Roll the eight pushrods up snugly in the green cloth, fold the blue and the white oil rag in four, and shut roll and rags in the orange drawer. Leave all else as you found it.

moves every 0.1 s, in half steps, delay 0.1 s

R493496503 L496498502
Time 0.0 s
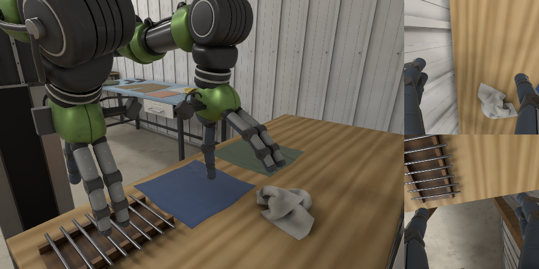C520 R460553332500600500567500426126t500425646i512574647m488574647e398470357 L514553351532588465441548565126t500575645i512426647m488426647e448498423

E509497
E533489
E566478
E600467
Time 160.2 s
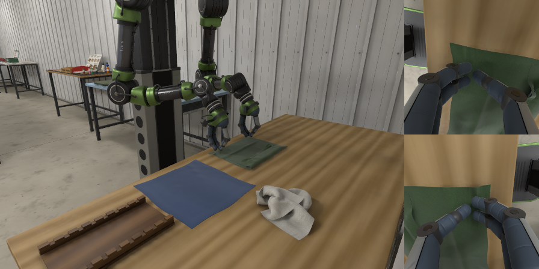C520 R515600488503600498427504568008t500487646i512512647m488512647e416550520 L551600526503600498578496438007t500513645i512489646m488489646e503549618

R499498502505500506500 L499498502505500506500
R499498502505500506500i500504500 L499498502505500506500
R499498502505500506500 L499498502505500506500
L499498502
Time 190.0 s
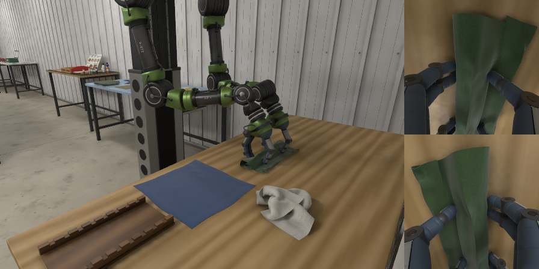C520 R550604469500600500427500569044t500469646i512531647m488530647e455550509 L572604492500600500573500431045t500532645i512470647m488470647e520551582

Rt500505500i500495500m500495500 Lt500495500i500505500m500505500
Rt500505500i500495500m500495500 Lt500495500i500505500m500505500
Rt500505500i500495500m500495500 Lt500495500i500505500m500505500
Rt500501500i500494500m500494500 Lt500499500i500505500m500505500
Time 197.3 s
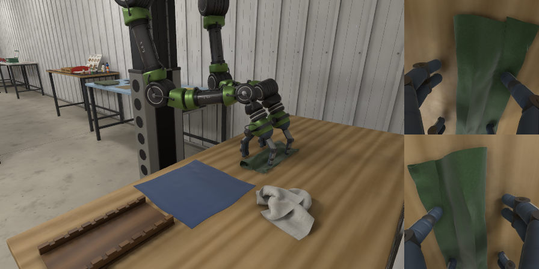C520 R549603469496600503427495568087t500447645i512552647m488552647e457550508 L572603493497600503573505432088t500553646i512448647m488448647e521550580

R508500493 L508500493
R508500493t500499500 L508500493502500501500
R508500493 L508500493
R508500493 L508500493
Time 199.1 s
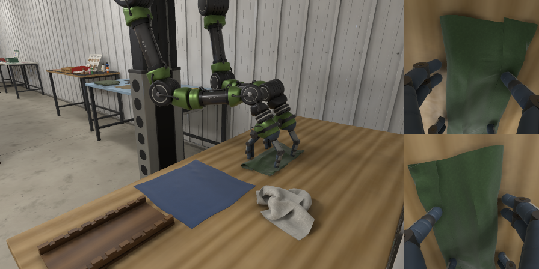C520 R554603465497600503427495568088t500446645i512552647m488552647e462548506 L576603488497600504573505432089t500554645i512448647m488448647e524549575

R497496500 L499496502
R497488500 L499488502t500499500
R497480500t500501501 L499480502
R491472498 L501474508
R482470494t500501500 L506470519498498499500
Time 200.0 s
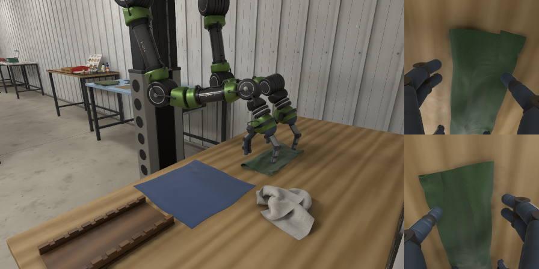C520 R549598462497600503427496568087t500447645i512552647m488552647e459549506 L578598493497600502574504433088t500553645i512448647m488448647e523550578

R458490479 L518490543
L509496524
R489498494498500499500
hold
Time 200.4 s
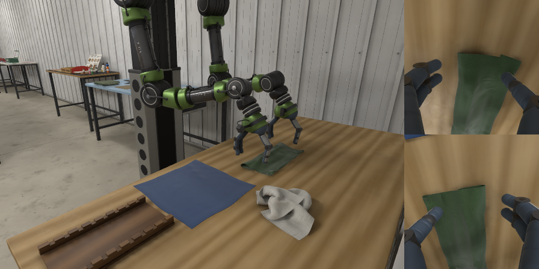C520 R542596458498600502427498569087t500447645i512552647m488552647e453550507 L582596501499600501577502437088t500553645i512448647m488448647e521551583

hold
L499498502
Rt500505500i500496500m500497500 Lt500494501i500504500m500504500
Rt500512500i500489500m500489500 Lt500486501i500511500m500512500
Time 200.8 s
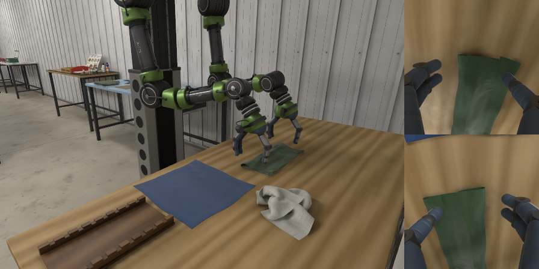C520 R541596458498600501427498569087t500447645i512552647m488552647e452551508 L582596501499600502577502437088t500553645i512448647m488448647e521551583

Rt500512500i500488500m500489500 Li500511500m500512500
Rt500510500i500489500m500489500 Lt500490500i500511500m500511500
Ri500495500m500495500 Lt500497500i500503500m500503500
Ri500496500m500495500 Lt500498500i500502500m500503500
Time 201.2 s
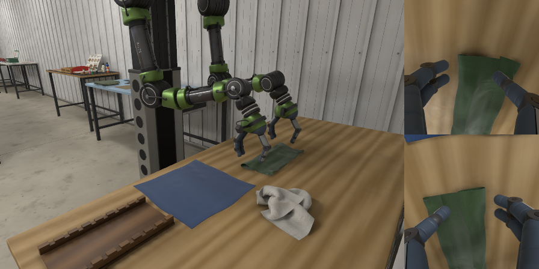C520 R541596458498600501427498569063t500460645i512540647m488541647e452551508 L582596501499600502577502437063t500540646i512460647m488460647e521551583

Rt500504500m500498500 Lt500497500i500502500m500502500
Rt500501500m500498500 Lt500491498i500506499m500506499
Lt500498500i500502500m500502500
Lt500502500i500501500
hold
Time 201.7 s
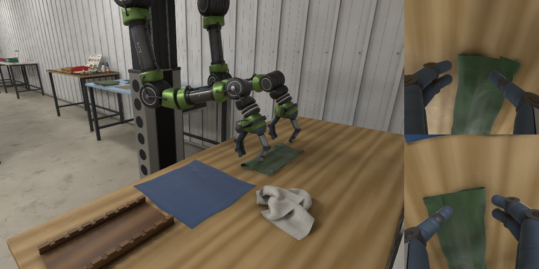C520 R541596458498600501427498569058t500463645i512537647m488538647e452551508 L582596501499600502577502437053t500534645i512464646m488464646e521551583

hold
Lt500501500
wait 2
R499502502t500505500i500495500m500495500 L499502502t500495500i500505500m500505500
R499504502 L499506502
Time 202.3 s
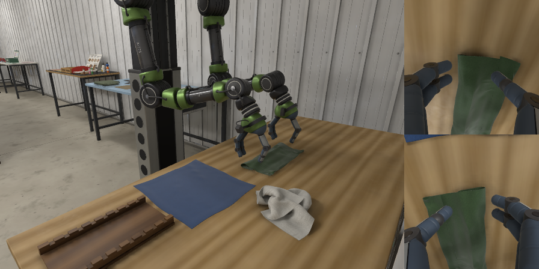C520 R541596458498600501427498569058t500462645i512537647m488538647e452551508 L582596501499600502577502437058t500538646i512463647m488463647e521551583

R499510502t500505500i500495500m500495500 L499510502t500495500i500505500m500505500
R498514503t500504500i500495500m500495500 L498514503t500499500i500501500m500501500
R498518503t500504499i500497499m500497499 L498518503t500495499i500504499m500503499
R498518503t500502500i500498500m500497500 L498520503t500497500i500503500m500503500
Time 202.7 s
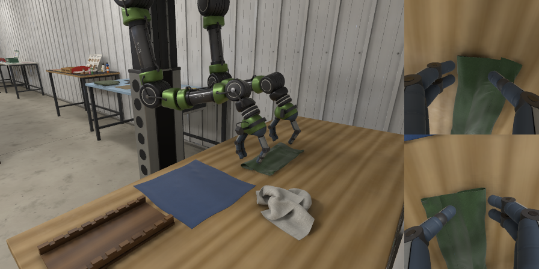C520 R541598458498600501427498569046t500468645i512531647m488532647e452551508 L582598502499600502577502437049t500533646i512468647m488468647e521551583

R499518502t500504499i500496499m500496499 L499518502t500495499i500504499m500504499
R499518502t500500501i500499500m500499500 L499518502t500500501i500501500m500501500
R499516502 L499516502t500501500
R499514502 L499514502
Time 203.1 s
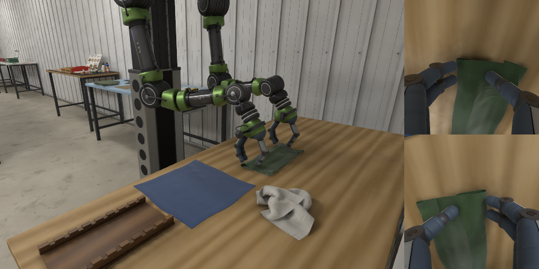C520 R541601458498600501427498569041t500471645i512528646m488529646e452551508 L582601502499600502577502437042t500530645i512471646m488471646e521551583

R499512502t500499500i500501500 L499512502
R497512500 L497510500
R497510500 L497508500
L497506500
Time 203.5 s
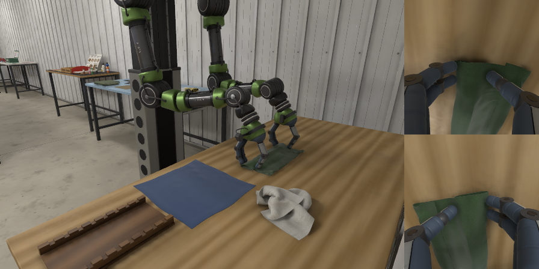C520 R541603458498600501427498569043t500469646i512529646m488529646e452551508 L582603502499600502577502437043t500531645i512471646m488471646e521551584

R499504502 L499504502
hold
hold
Rt500504500i500496500m500496500 L499502502499500502500t500497501i500503501m500503501
Rm500495500 Lt500496500i500504500m500504500
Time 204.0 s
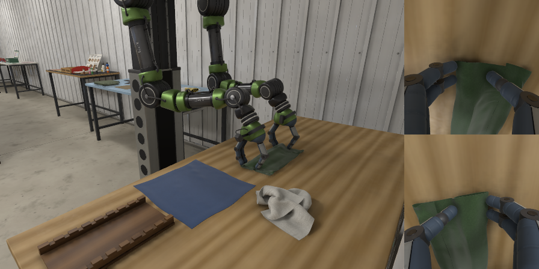C520 R541604458499600501427499569042t500470645i512529646m488529646e452551508 L582604502499600501577501437043t500531645i512471646m488471646e521551584

Rt500504500i500496500 Lt500496500i500505500
Rt500504500i500496500m500495500 Lt500495500i500505500m500505500
Rt500504500i500496500m500495500 Li500505500m500504500
Rt500504500i500496500 Lt500496500i500505500m500504500
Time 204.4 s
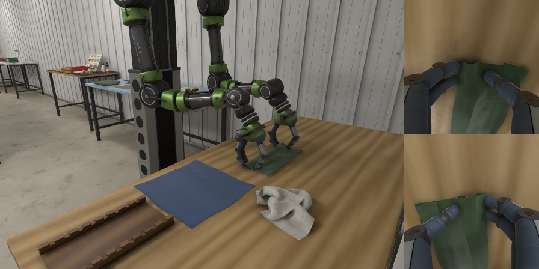C520 R541604458499600501427499569035t500473645i512525646m488525646e452551508 L582604502499600500577501437035t500527645i512475646m488475646e520551584

Rt500504500i500496500m500495500 Lt500496500i500505500m500505500
Rt500504500i500496500m500495500 Lt500496500i500505500
Rt500504500i500496500m500495500 Lt500496500i500505500m500504500
Rt500504500i500496500m500495500 Lt500496500i500505500m500505500
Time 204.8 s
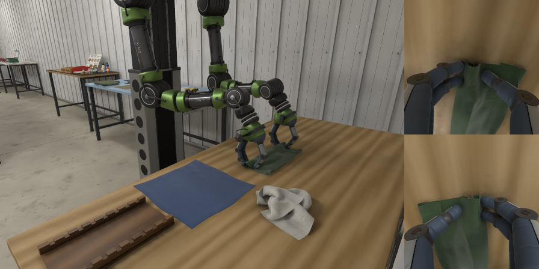C520 R541604458499600501427499569027t500477645i512521646m488521647e452551508 L582604502499600500577501437027t500524645i512480647m488479646e520551584

Rt500504501i500496501m500495500 Lt500496500i500505500m500505500
Ri500496501m500494500 Lt500496500i500505500m500505500
Rt500504500i500495500 Lt500496501i500505500m500505500
Rt500505500i500494500m500494500 Lt500496501i500505500m500505500
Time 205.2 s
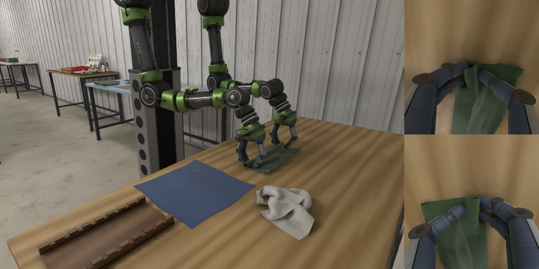C520 R541604458499600501427499569017t500482645i512516647m488516647e452551508 L582604502499600501577501437017t500519645i512486647m488484647e520551584

Rt500505500i500494499m500494499 Lt500496501i500505500m500505500
Rt500504500i500494499m500494499 Lt500495500i500505500m500506500
Rt500505500i500494499m500494499 Lt500495500i500505500m500506500
Ri500495500m500494500 Lt500494500i500505500m500507499
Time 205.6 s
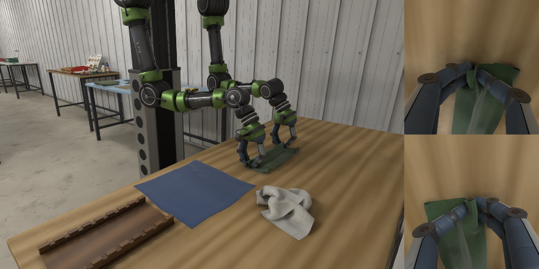C520 R541604458499600501427499568007t500486645i512510647m488510647e452551508 L582604502499600500577501437008t500514646i512491647m488487647e520551584

Rt500505500i500496500 L499504502t500495500i500506500m500507499
Rt500499500i500496500m500493499 Lt500494500i500506500m500507499
Ri500495500m500492499 Lt500499499m500508499
Ri500494500 Lt500492497i500507497m500508497
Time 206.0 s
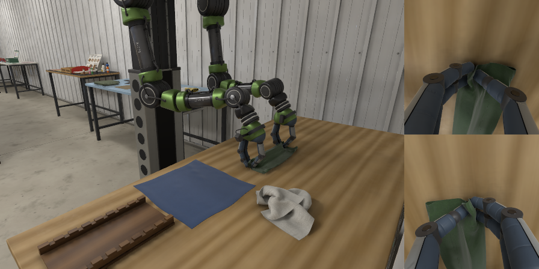C520 R541604458499600501427498568002t500488646i512507647m488508648e452551508 L582604502498600500577501437001t500510646i512495648m488491648e521551584

Rt500502499i500499499m500497498 Lt500482491i500515492m500516493
Rt500513495i500492496m500490495 Lt500473485i500521488m500521488
Rt500522490i500486492m500483491 Lt500472484i500522487m500523488
Rt500527485i500480489m500478488 Lm500522488
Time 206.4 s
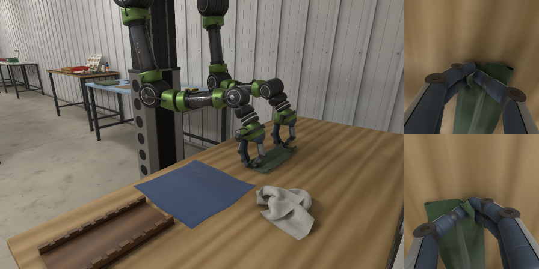C520 R541604459499600501427498568001t500487645i512504647m488506647e452551508 L582604502498600500577502437000t500509645i512497647m488493647e521551584

hold
hold
Rt500523487
hold
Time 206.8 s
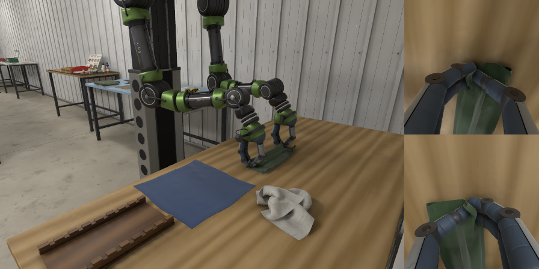C520 R541604458499600501427498568000t500491644i512504646m488504646e452551508 L582604502498600501577502436000t500508645i512497647m488494647e521551584

hold
R498502499502500501500
L499504502502498501500
hold
hold
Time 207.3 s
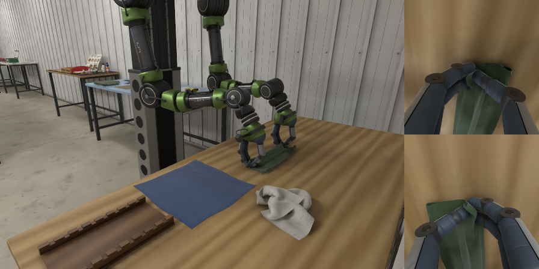C520 R541604458498600502427497568000t500491644i512504646m488504646e452551508 L582604502498600501577502437000t500508645i512497647m488494647e521551584

R499502502502500501500 L499504502502500501500
L499504502503500502500
hold
R498502499500502503500
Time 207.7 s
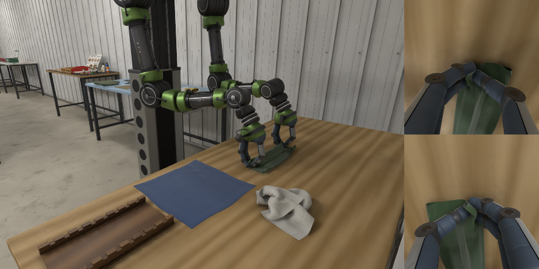C520 R541604458498600503427497568000t500491644i512504646m488504646e452551508 L582604502497600502577503437000t500508645i512497647m488494647e521551583

R498502499502502504500 L499504502503500502500
hold
hold
hold
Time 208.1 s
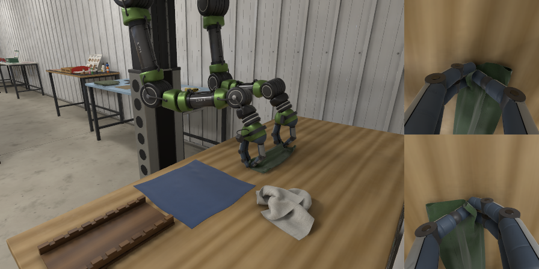C520 R541604458496600504427495568000t500491644i512504646m488504646e453550507 L582604501496600503577504437000t500508645i512497647m488494647e522551582

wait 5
R499500502 L498502503
R499498502 L498500503
R497496500498500499500 L499498502
R497492500 L499494502498498499500
R497488500 L499490502
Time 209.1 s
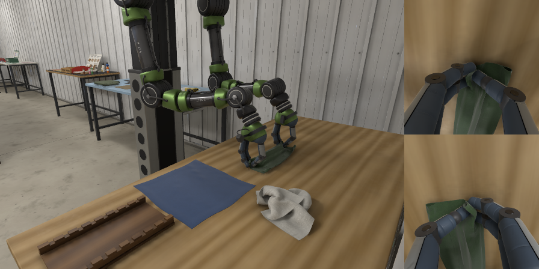C520 R541604458496600504427495568000t500491644i512504646m488504646e453550507 L582604502496600503577505437000t500508645i512497647m488494647e522551582

R499486502498500499500 L499486502
R499484502497500498500 L499484502500500497500
R499484502 L499484502498500496500
R497484500497500498500 L499484502
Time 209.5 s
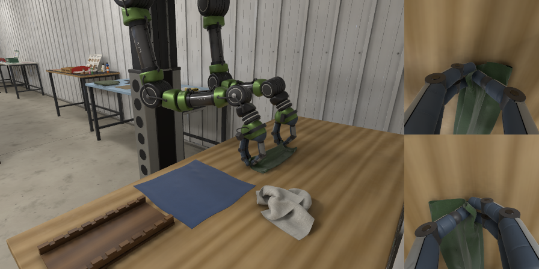C520 R541602458497600503427496568000t500491644i512504646m488504646e453551508 L582602502497600502578504437000t500508645i512497647m488494647e521551583

R497484500 L499484502497500498500
R499484502498500496500 L499484502
R500484500 L499484502497500498500
R499484502 L499484502
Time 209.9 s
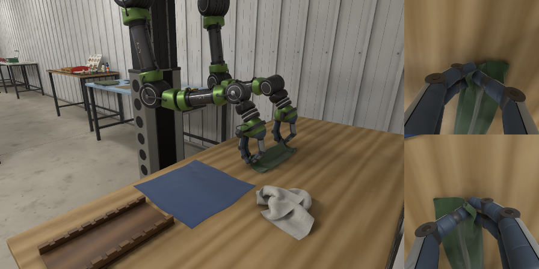C520 R541600458498600501427498568000t500491644i512504646m488504646e452551508 L582600502498600501578502437000t500508645i512497647m488494647e521551584

R498486499498500499500 L499484502
R497486500 L499486502
R499490502498500499500 L499490502500500497500
R499492502
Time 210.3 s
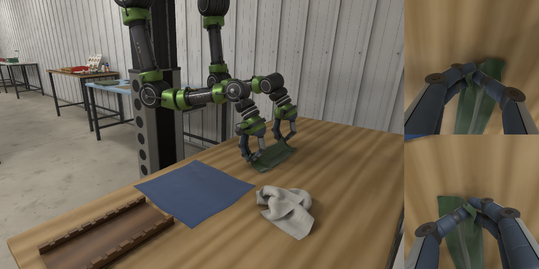C520 R541598458499600501427499568000t500491644i512504646m488504646e452551508 L582598502499600500578501437000t500508645i512497647m488494647e520551584

L499496502
hold
hold
R497496500498500499500 L499494502
R497492500 L499492502498500499500
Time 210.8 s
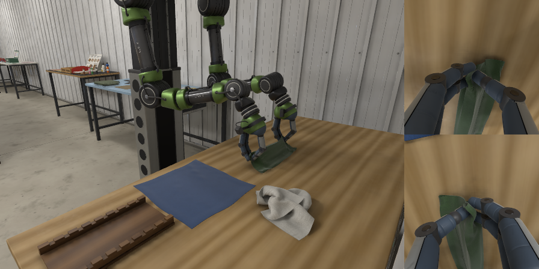C520 R541597458500600500427499568000t500491644i512504646m488504646e451551508 L582597502500600500578500437000t500508645i512497647m488494647e520551584

R496486502496500495500 L498486503497500498500
R495480504495500494500 L495482504494500495500
R494476505493500492500 L494476505493500492500
R492472507493500492500 L492470507492500491500
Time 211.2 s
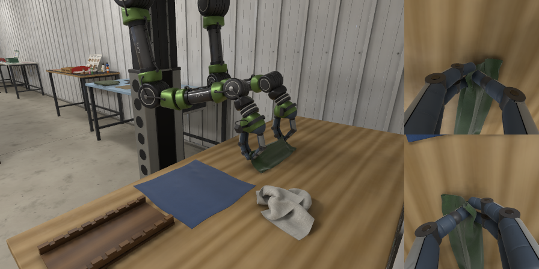C520 R541596458501600499427502568000t500491644i512504646m488504646e450551509 L582596502501600499577498437000t500508645i512497647m488494647e520551585

R492468507492500491500 L492468507493500490500
R492464507490500490500 L492464507493500490500
R491464508490500490500 L491464508491500488500
R490464510491500488500 L490466510491500488500
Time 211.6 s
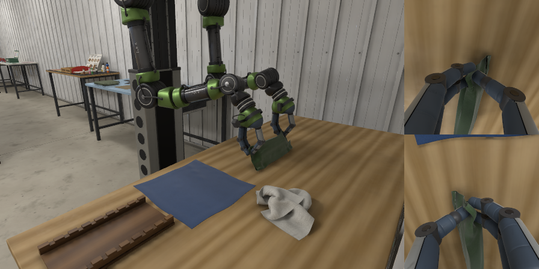C520 R540591459506600494427508568000t500491644i512504646m488504646e447551511 L581591502507600495577491437000t500508645i512497647m488494647e517552588

R489466512491500488500 L489466512491500488500
R486468512490500490500 L488468513491500488500
R485468514488500489500 L485468514490500490500
R484468515488500489500 L484468515488500489500
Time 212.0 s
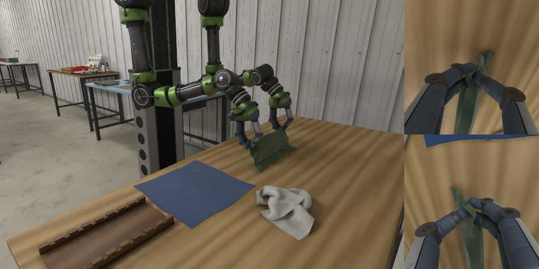C520 R539586460512599489428516567000t500491644i512504646m488503646e443552513 L580586504513599490576484437000t500508645i512497647m488494647e515552592

R484468515490500487500 L482470517490500487500
R481470516491500488500 L482470517490500487500
R482470514491500488500 L484470515491500488500
R484472515490500490500 L484472515491500488500
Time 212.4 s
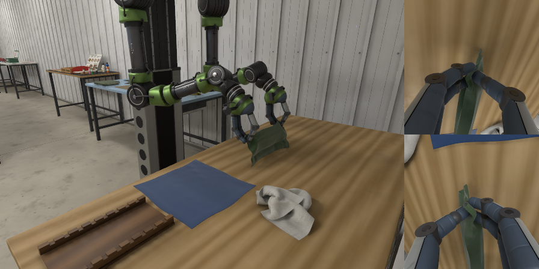C520 R537581462518597483429525566000t500491644i512504646m488503646e437552515 L578582506519597484575475439000t500508645i512497647m488494647e511552598

R485476514492500491500 L485474514492500491500
R487480510493500492500 L488478513493500492500
R491482508495502494500 L490484510495500494500
R492488507 L494488508
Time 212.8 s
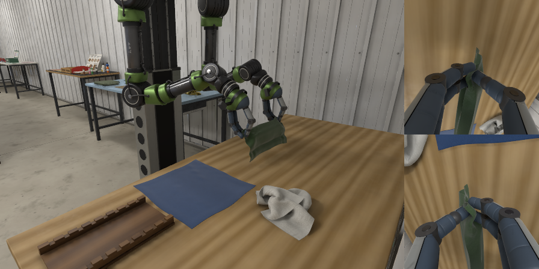C520 R535578464522595479430531565000t500491644i512504646m488503646e432552517 L576578507524595480573469440000t500507645i512497647m488494647e509552603

R495492504497500498500
hold
L499496502498500499500
hold
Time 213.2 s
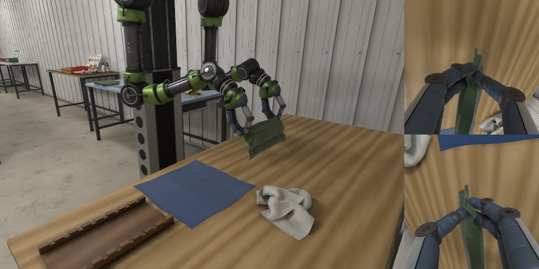C520 R534576465524594477431534564000t500491644i512504646m488503646e430552518 L575576508526594479573466440000t500507645i512497647m488494647e508552604

hold
hold
R498498503
hold
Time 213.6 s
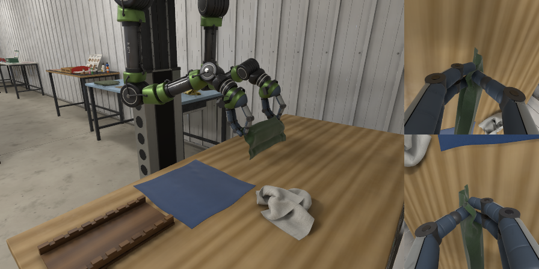C520 R534576465524594477431534564000t500491644i512504646m488503646e430552518 L575576508526594478573466440000t500507645i512497647m488494647e508552605

hold
hold
R499500502500500497500 L499500502
R499502502498500496500 L499504502497498498500
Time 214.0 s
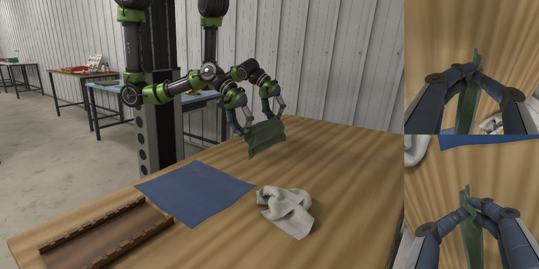C520 R534576465524594477431534564000t500491644i512504646m488503646e430552518 L575576508526594478573466440000t500507645i512497647m488494647e508552605

R497510500495500494500 L499510502495498494500
R497516500493502492500 L499518502494500491500
R497524500490502490500 L499524502491500488500
R500526500488500489500 L500528500490500487500
